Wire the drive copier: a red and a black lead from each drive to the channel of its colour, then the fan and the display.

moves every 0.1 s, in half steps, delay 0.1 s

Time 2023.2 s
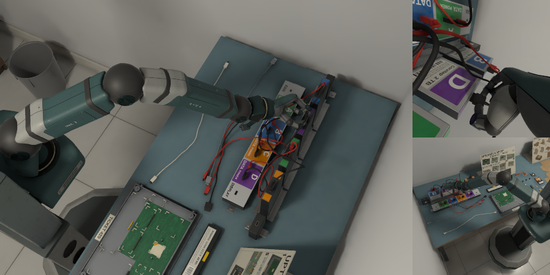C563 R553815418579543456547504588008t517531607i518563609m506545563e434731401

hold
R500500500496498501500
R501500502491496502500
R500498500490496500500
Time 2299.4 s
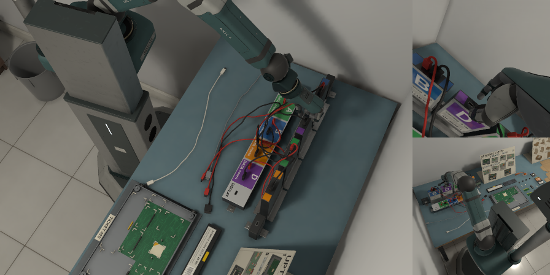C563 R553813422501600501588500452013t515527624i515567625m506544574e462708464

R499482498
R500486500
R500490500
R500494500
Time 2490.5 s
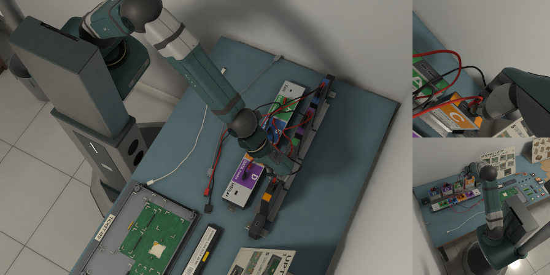C563 R525809370493599487588500452000t516536625i517554626m506545563e448705433

hold
hold
hold
hold
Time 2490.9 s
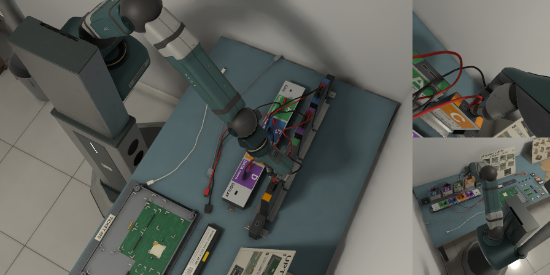C563 R526809371493599487588500452000t515536625i517554626m506545563e448705434

R500500497
R499498496t501509498i501492497
R498498494t501508498m500499501
R498498494t501507498i501493498m500499502
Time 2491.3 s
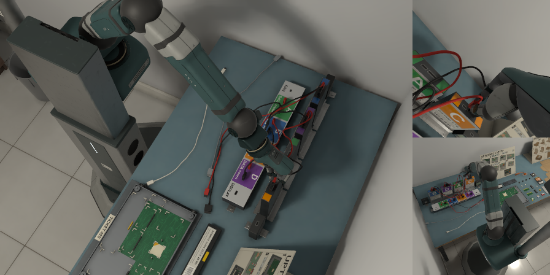C563 R526809370493599487588500452000t515535625i517554626m506545563e448705433

R498498494i500493498m500499503
R498498494498500501500t500508498
Rt500509498i501491497
Rt499508498i501492498
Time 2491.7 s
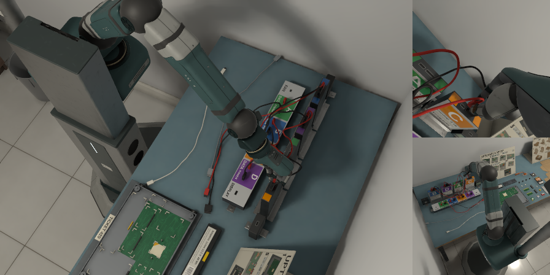C563 R525809369492599486588500452000t516535625i516554626m506544566e447705433

Rt500509497
Rt500510497i502491497m500500499
Rt500511497i502490497
Rt500514496i502488496
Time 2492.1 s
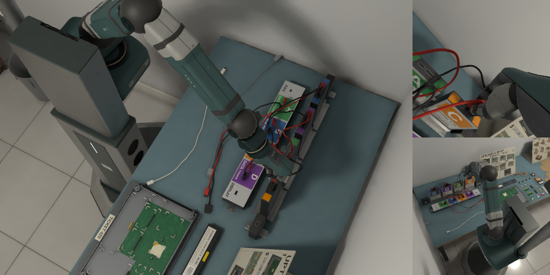C563 R525809369492599486588500452000t516534625i517552626m506544566e447705433

Rt501519494i502484494m500501499
Rt500515496i501489496m500501498
Rt500517495i502488495
Rt501519494i503485494
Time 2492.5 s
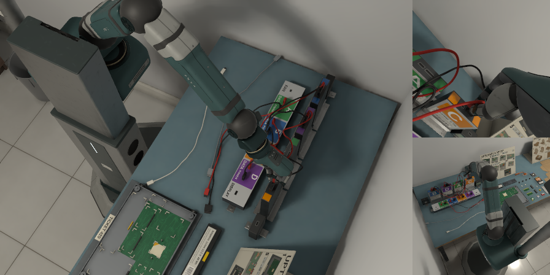C563 R525809369492599486588500452000t516534626i517552626m506545564e447705433

Rt501522493i503483493m500500499
Rt501525492i503482492
Rt501520494i500487495
Rt501518495i500489496
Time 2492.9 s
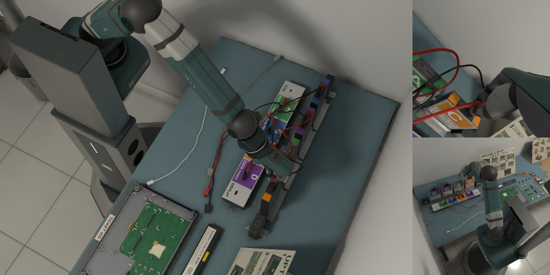C563 R525809369492599486588500452000t515534626i518550625m506545563e447705433

Rt501519494i502486494
Rt502521494i503484494
R500500500t502523493i503482493
R501500502500500500500t502524492i504480492
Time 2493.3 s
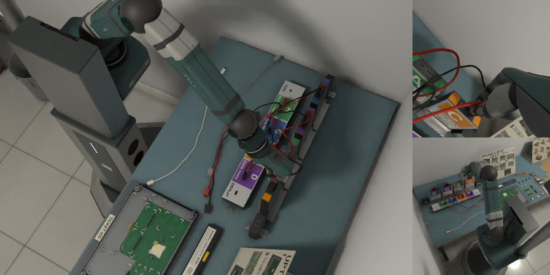C563 R525809369492599486588500452000t515535626i517552626m506545563e447705433

R503500503t502524491i503479491
Rt502519494i502484494
Rt502515496i502488496
hold
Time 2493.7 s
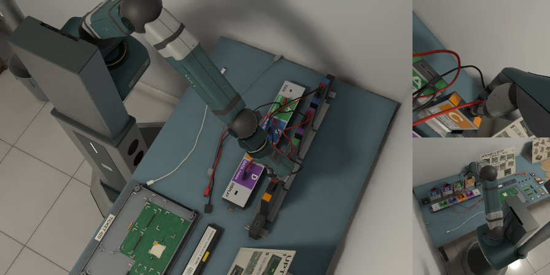C563 R525809370492599486588500453000t513536626i521551626m506545563e448705433

Rt503514496
hold
hold
R494492508502504499500
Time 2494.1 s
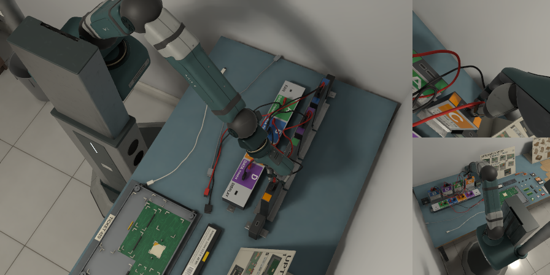C563 R526809370492599486588500453000t513535626i517552626m506545563e448705433

R484488515505508496500t503513496i501491497m500500501
R469492515505508496500m500500502
R454504509503508497500t503512497i501492497m500499503
R438518506503510500500
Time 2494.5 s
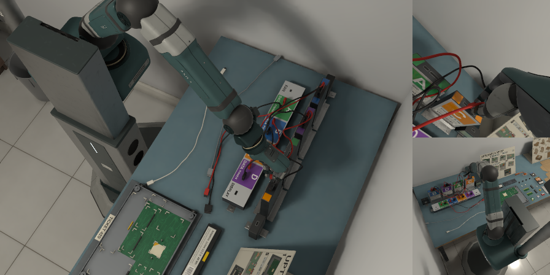C563 R521808373494599489586500448000t512534626i517552626m506545564e444701436

R427532508503510500500t503511497m500499502
R427550505500510500500t503513497i501493498m500500502
R433568503500508500500
R444578501501508502500
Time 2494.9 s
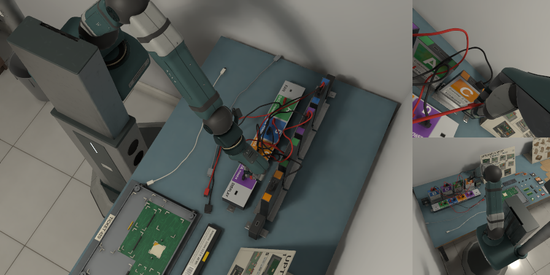C563 R506816374494599490582500442000t512533626i517551625m506544567e441700434

R454578501501506502500
R470570498500504500500
R483560498499504498500
R493548498
